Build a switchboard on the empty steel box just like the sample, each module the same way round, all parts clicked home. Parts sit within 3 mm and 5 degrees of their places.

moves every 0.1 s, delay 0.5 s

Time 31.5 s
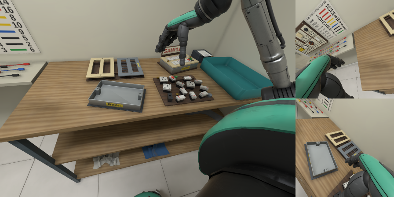C544 R517539346490599492440500580096t515488623i521606624m504606625r487607622l472604602e595546302 L381537300500600500558500418096t515512623i521394624m504394625r487393622l472396602e380531204 E465537

R483498499502500498500e493493507
R486498499e495492505
R487497499502501498500e498489503
R489498500502501498500e497490503
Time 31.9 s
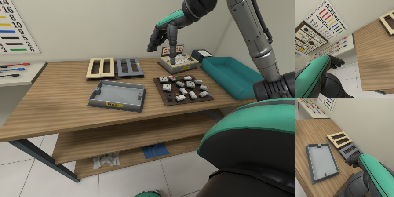C544 R511539346491599492439501580096t515488623i521606624m504606625r487607622l472604602e592544306 L381537300499600500558500418096t515512623i521394624m504394625r487393622l472396602e380531204 E465537

R490498500502501498500e500489501
R492500499502501498500e501492500
R494498500502501498500e502490499
R495498500502501498500e504492498
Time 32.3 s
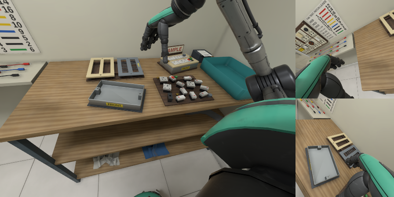C544 R505538346494600494439501580096t515488623i521606624m504606625r487607622l472604602e587542310 L381537300500600500558500418096t515512623i521394624m504394625r487393622l472396602e381531204 E465537

R496499500e502491498
R496500499501501499500e503495498
R497499499501501499500e503496498
R498499499501501499500e505497497
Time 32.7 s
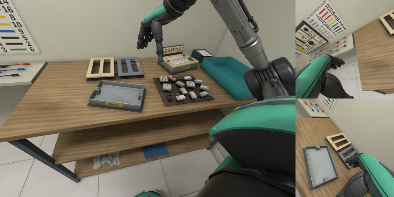C544 R502538347498600498441501581096t515488623i521606624m504606625r487607622l472604602e584537312 L381537300500600500557500418096t515512623i521394624m504394625r487393622l472396602e381531204 E465537

hold
R499500498
hold
hold
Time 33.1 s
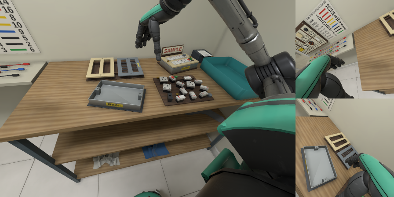C544 R500537348499600499442500581096t515488623i521606624m504606625r487607622l472604602e584535313 L381537300500600500557500418096t515512623i521394624m504394625r487393622l472396602e380531204 E465537

hold
hold
R499500497
R498500496
hold
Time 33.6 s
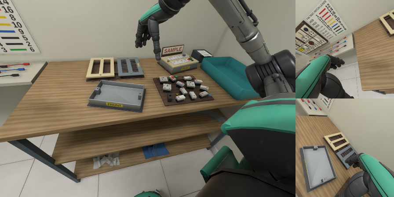C544 R500537348500600500443500582096t515488623i521606624m504606625r487607622l472604602e584534313 L381537300500600500557500418096t515512623i521394624m504394625r487393622l472396602e380531204 E465537

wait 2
B500499500
B501493502
B503483505
B506471509
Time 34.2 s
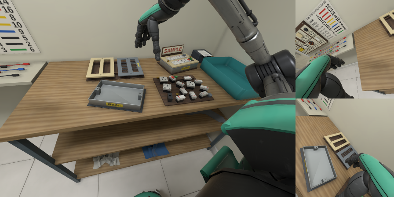C544 R500537348500600500443500582096t515488623i521606624m504606625r487607622l472604602e583534313 L381537300500600500557500418096t515512623i521394624m504394625r487393622l472396602e381531204 E465537

L503501502500500500500 B508460511
B509450514
R501502500 B511443516
B512438519
B512437520
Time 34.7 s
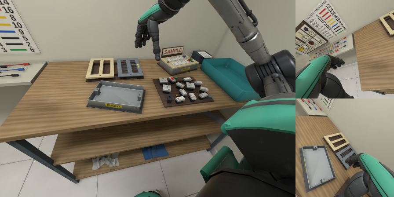C544 R500537348500600500442500582096t515488623i521606624m504606625r487607622l472604602e584534313 L381537301500600500558500418096t515512623i521394624m504394625r487393622l472396602e380531204 E465537

B510437518
B512438517
B512441516
L496502501 B511449514
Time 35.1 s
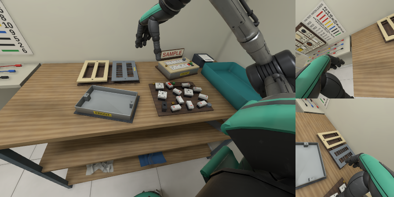C544 R501537348501600500442501582096t515488623i521606624m504606625r487607622l472604602e588533314 L382538301500600500558500418096t515512623i521394624m504394625r487393622l472396602e384530207 E465537

B508459511
B506470508
B503482505
hold
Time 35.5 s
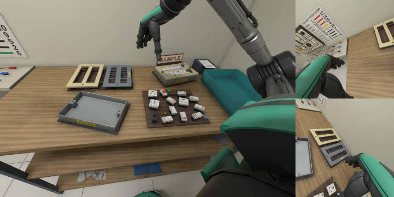C543 R501537351500600500443500582096t515488623i521606624m504606625r487607622l472604602e584534313 L382537304499600500557500418096t515512623i521394624m504394625r487393622l472396602e380530209 E465537

hold
hold
hold
hold
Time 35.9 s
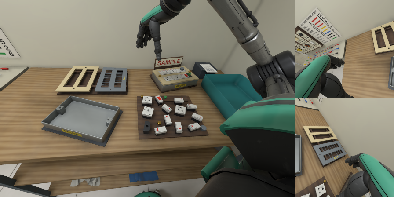C543 R501537351500600500442500582096t515488623i521606624m504606625r487607622l472604602e585534315 L382537304500600500558500418096t515512623i521394624m504394625r487393622l472396602e382530210 E465537

hold
hold
hold
hold
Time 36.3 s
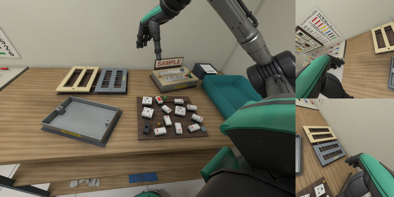C543 R501537351500600500442500582096t515488623i521606624m504606625r487607622l472604602e587534316 L382537304500600500558500418096t515512623i521394624m504394625r487393622l472396602e384530211 E465537

Ri499500500m500496500
Ri497500500m500476497r500484501l500495502
Ri496500500m501449480r500456492l502471507
Ri495500500m502445456r502438465l506442491
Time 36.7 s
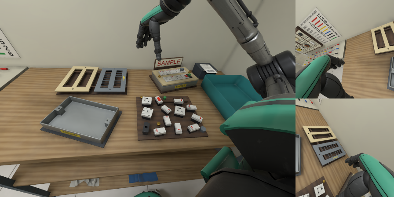C543 R501537351500600500442500582096t515488623i521606624m504606625r487607622l472604602e586534316 L382537304500600500558500418096t515512623i521394624m504394625r487393622l472396602e383530210 E465537

Rm502466457r503453448l507442463
Rm501488474r502479458l505467455
Rm501497492l501493467
Rm500499495l500500489
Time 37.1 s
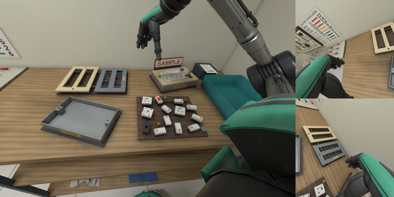C543 R501537351500600500442500582095t515488623i519606624m504590624r487597623l472600604e586534316 L382537304500600500558500418096t515512623i521394624m504394625r487393622l472396602e383530210 E465537

Rr500500498l501500498
Rr500500498l501500498 Lm500502500
Rm500500499r500500498l500501497 Li498500500m500519499r500511501l500502501
Rr500500498l500500498 Li496500500m500544486r500542494l502524507
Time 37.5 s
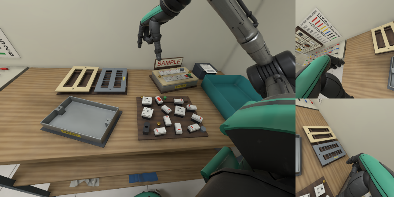C543 R501537351500600500442500582072t515488623i515605624m506544579r490540572l479538568e586534316 L382537304500600500558500418096t515512623i521394624m504394625r487393622l472396602e383530210 E465537

Rr500500498l500500499 Li495500500m502555462r502563467l506554496
Lm502541456r503551448l507561468
Li498500500m502518468l504537454
Ll502511463
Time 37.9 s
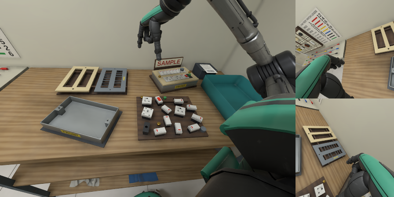C543 R501537351500600500442500582072t515488623i515605624m506544575r490540568l479539560e586534316 L382537304500600500558500418096t515512623i521394624m504399625r488396622l472396603e383530210 E465537

Lm500501494l500500484
Lm500500496r500499495l501500495
R500503500t500505502i500490502 L499501497t500495501i500505501
R500511500t500510502i500484502 L495502491t500490502i500510502
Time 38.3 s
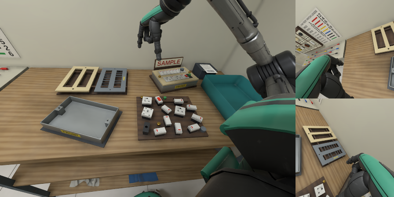C543 R501537351500600500442500582072t515488623i515605624m506544575r490540566l479539559e586534316 L382537304500600500558500418072t515512623i516396624m506456581r490460575l478462576e383530210 E465537

R500522499t500511501i500484501 L490505481t500488501i500511501
R500534499t500512500i500489500 L484507471t500487500i500513500
R499543500500499500500t500510500i500489500 L479510462t500490500i500511500
R497550502501498500500t500511500i500488500 L476512456t500489500i500512500
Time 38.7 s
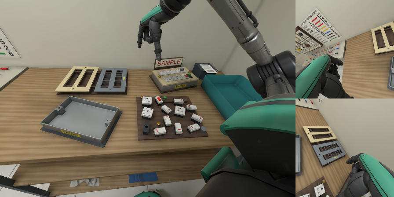C543 R501537351500600500442500582071t515488623i515605624m506544575r490540566l479539559e586534316 L382537304500600500558500418072t515512623i515395624m506456575r490460568l479461560e383530210 E465537

R492553507502495500500t500511500i500490500 L475513453t500488500i500511500
R485552513503491499500t500510500i500495500 L474513453t500489499i500511499m500500498r500500499l500500499
R478545519504487499500t500509500i500498500 L473513453t500501500i500501500m500500499
R472536525505484498500t500508499i501488498m500500499r500501499l500500499 L473513453t500499500i499500500
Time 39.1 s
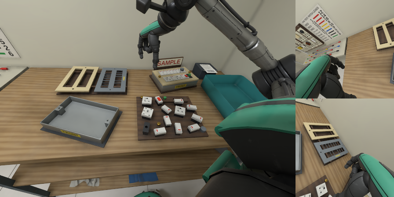C543 R501548351500600500442500582048t515502625i515586625m506544575r490540566l479539559e590534313 L377540295500600500558500418049t515497625i516410625m506456575r490460567l479461560e381532203 E465537

R469526528506482498500t500499500i500499500m500500499r500501500l500501500 L474513452t500491499i500510499
R468517529507481498500t500501500m500500501l500500501e472515517 L474513452t502471494i503528493m500500497r500500497l500500498
R468510529508480498500m500500501l500500501 L474513452t500499500i500499500m500500501r500500501l500500501
R467504530508480498500 L474513452500499499500r500500501l500500501
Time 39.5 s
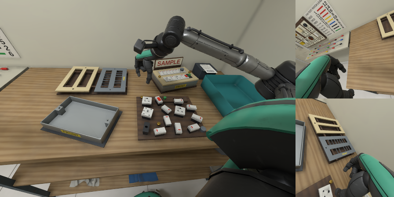C543 R496571356502600503433499574028t515516625i515575626m506544574r490540566l479539559e591539312 L366546273500600500558500418030t515484624i516424625m506456573r490460566l479461559e382535177 E465537

R467503530507480498500 L474514452m500500502e523490465
R467502530507481498500 L473513452
R468502530507481498500 L475512455t500502500
R468501529507480498500 L478511460
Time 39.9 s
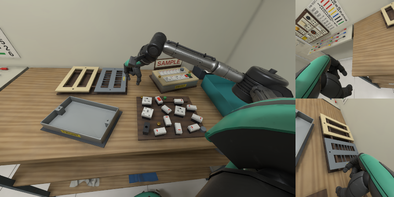C543 R483580368503599512416496554025t515518625i515574626m506543575r490541566l478539560e580546319 L355551254500600500557500418005t516468622i517440622m506456572r490460564l479461558e390531156 E465537

R468501529507480499500 L483509468
R469501528507482499500 L488506478
R472501526507484499500 L493503487
R476502522506486498500 L497501494
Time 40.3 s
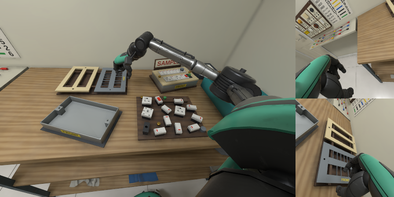C543 R472581379503598520405496532025t515519625i515574626m506543575r490541566l478539560e568549323 L346556236500600500558500419028t515482624i515424625m506456574r490460566l479461560e397528146 E465537

R482507517504489499500 L499500498
R487513511503492500500
R492518507503495500500
R496518503
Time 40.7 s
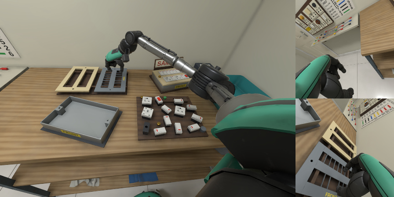C543 R458583392498595530400497503025t515519625i515574626m506543575r490541566l478539560e546550327 L339560224501600500558500419028t515483624i515424625m506456574r490460566l479461560e404526139 E465537

R499513501
R500506500500500500500
hold
hold
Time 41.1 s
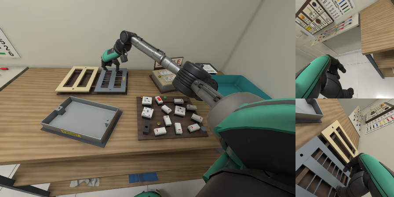C543 R452588397496594534400499491025t515519625i515574626m506543575r490541566l478539560e536550327 L339560223501600500558500419028t515483624i515424625m506456574r490460566l479461560e404526139 E465537

hold
hold
hold
R501499501 L501499502
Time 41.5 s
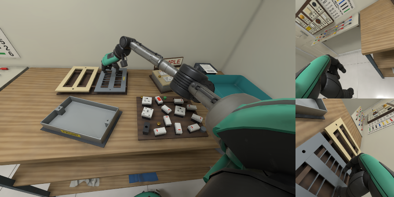C543 R452591398496594534400499490025t515519625i515574626m506543575r490541566l478539560e535551326 L339560223501600500558500419028t515483624i515424625m506456574r490460566l479461560e404526139 E465537

R502499502
L500499502
L500499500
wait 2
R501509500
R502518500499500499500
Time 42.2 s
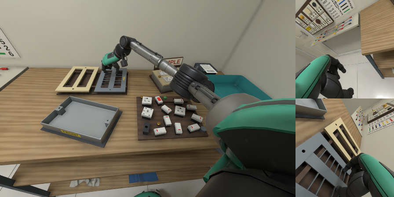C543 R452591398496594534400499490025t515519625i515574626m506543575r490541566l478539560e535551327 L339560224501600500558500419028t515483624i515424625m506456574r490460566l479461560e403526139 E465537

R502521500
R500515500e500502499
R500509500
R501503500
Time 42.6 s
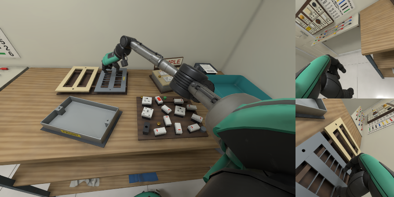C543 R452592398496594534400499490025t515519625i515574626m506543575r490541566l478539560e535552326 L339559224501600500558500419028t515483624i515424625m506456574r490460566l479461560e404526139 E465537

hold
R500500500
hold
hold
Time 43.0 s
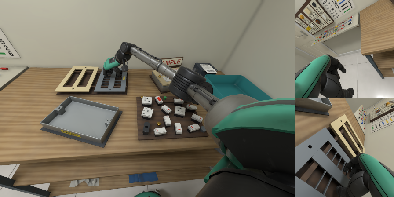C543 R452599398497594533400500490025t515519625i515574626m506543575r490541566l478539560e534553326 L339559224501600500558500419028t515483624i515424625m506456574r490460566l479461560e404526139 E465537

Rt500504500i500497500
Rt500509500i500491500
Rt500503500i500497500
Rt500511498i501489498m500500498r500500498l501500498
Rt500504500i500496500m500500499r500499500l501500500
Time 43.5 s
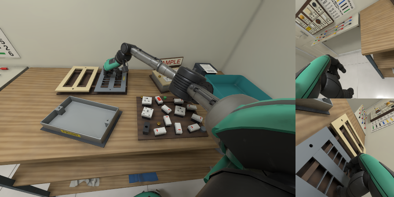C543 R453599398497594533400500490025t515519625i515574626m506543575r490541566l478539560e534553326 L339559224501600500558500419028t515483624i515424625m506456574r490460566l479461560e404526139 E465537

Rt500499500i500498500
Rt501508498i501492498r500500499l500500499
Rt501518494i502482494m500500497r500500497l500500497
R500499500t502526491i503476491
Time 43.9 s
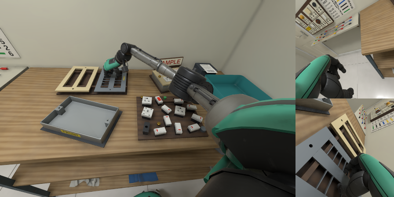C543 R453599398497594533400500490014t515526624i516567625m506543574r490540566l479539559e534553326 L339559224501600500558500419028t515483624i515424625m506456574r490460566l479461560e404526139 E465537

R500493499t502524492m500500497r500500497l501501497
R500484499t502525492i504476491m500500497r500500497
R501474500m500500497l501501498
R501469500m500500497r500500497l500500498
R500472500
R500481500m500500497r500501497l500500498
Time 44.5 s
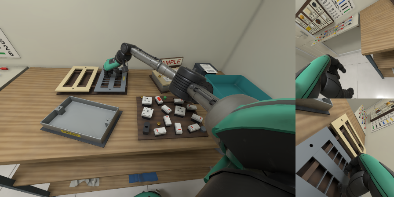C543 R453599398497594533400500490012t515528624i515565625m506544571r490540563l479539557e534553326 L339559224501600500558500419028t515483624i515424625m506456574r490460566l479461560e404526139 E465537

R500490500
hold
Rm500501498r500501498l500501499
hold
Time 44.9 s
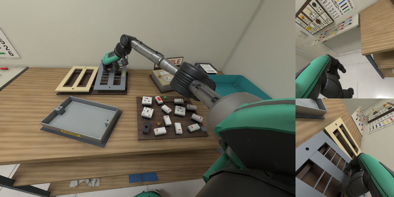C543 R453589398497594533400500490012t515528624i515565625m506544567r490540560l479540554e535550327 L339559224501600500558500419028t515483624i515424625m506456574r490460566l479461560e404526139 E465537

R500498500
R500492500m500501499r499502499l500501499
R500485499
R500481497500502500500
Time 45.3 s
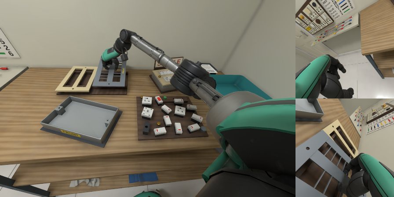C543 R453585398497594533400500490012t515528624i515565625m506544564r490541557l479540552e535548327 L339559224501600500558500419028t515483624i515424625m506456574r490460566l479461560e404526139 E465537

R500482494500504500500
R498486489500507501500
R497491485499511501500
R497497480498514501500
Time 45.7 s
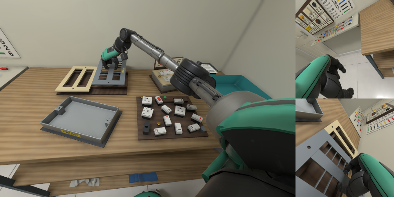C543 R452584398497594533400500490012t515528624i515565625m506545563r490542556l478542551e535547327 L339559224501600500558500419028t515483624i515424625m506456574r490460566l479461560e404526139 E465537

R497500476498516501500
R496501474499518501500e517501500
R495501473499519502500e512499500
R494501472498520502500
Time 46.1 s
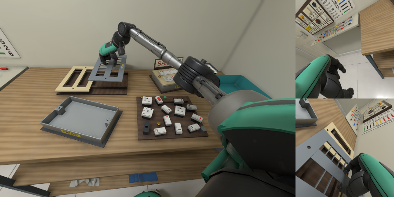C543 R452577395498594534400499498012t515528624i515565625m506545563r490543556l478542551e537546328 L339559224501600500558500419028t515483624i515424625m506456574r490460566l479461560e404526139 E465537

R495501472498520502500
R495502472498520501500
R495501473498520501500
R495501473498520501500
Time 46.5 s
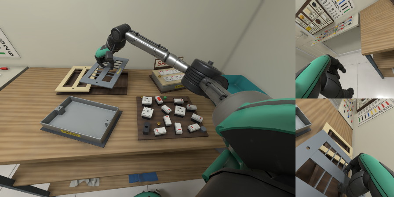C543 R450577384505595531403497525012t515528624i515565625m506545563r490543556l478542551e545547328 L339559224501600500558500419028t515483624i515424625m506456574r490460566l479461560e404526139 E465537

R495501473498520501500
R495501472498520501500
R495501473499520501500
R495502473499519501500
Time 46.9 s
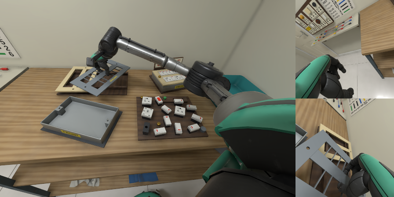C543 R448578373511596527414496551012t515528624i515565625m506545563r490543556l478542551e545548328 L339560224501600500558500419028t515483624i515424625m506456574r490460566l479461560e403526139 E465537

R495502473498519501500
R496501473498520501500
R496501473499520501500e477500497
R495501473499520501500
